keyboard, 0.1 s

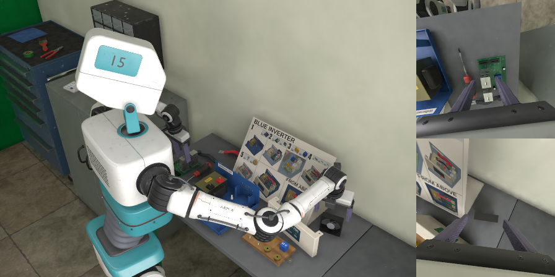R 420 1170 1155, 17 93 32, 88 0 -47, 104. L -157 1199 1563, 13 98 13, -69 -1 73, 58. Base. Camera 1285, -2 58 82, 100 4 0

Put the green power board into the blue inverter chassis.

L> d1 f7 w2
